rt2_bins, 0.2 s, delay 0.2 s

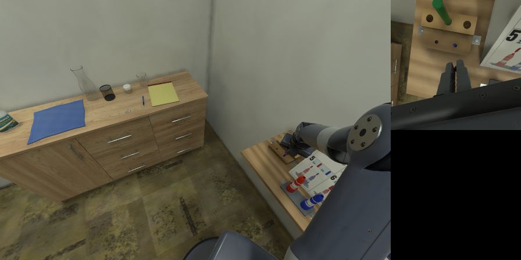R 590 83 112, 35 -1 -94, -4 -100 -1, 6. Base. Camera 5 199 732, 54 38 -75, 58 -81 0

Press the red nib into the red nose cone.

0 100 111 144 128 128 121 254 128 128 128
